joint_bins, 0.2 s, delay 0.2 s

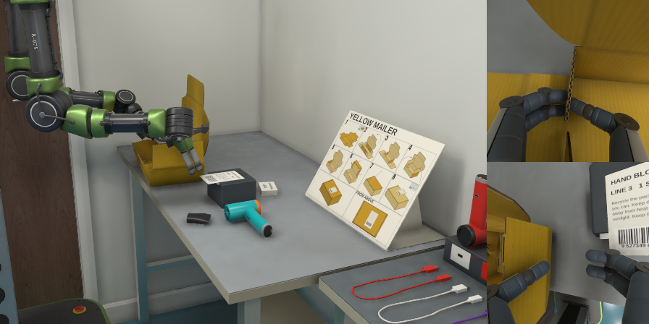R joints 26 -5 96 64 -99 64, 470 -233 896, 36 34 -87, 2 -93 -36, 47, tips 0 -33 130, 12 32 131, -12 31 131. L joints -3 -10 91 54 -58 49, 519 118 836, 65 -8 -76, -13 -99 0, 0, tips 0 7 129, 12 -7 130, -12 -8 130. Torso joints 732. Base. Camera -80 -1746 1429, 41 86 -31, 90 -43 0

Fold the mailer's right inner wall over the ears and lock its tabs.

119 128 124 134 136 125 95 128 128 128 128 128 128 128 128 128 128 133 122 126 126 131 1 128 128 128 128 128 128 128 128 128 128 128 128 128
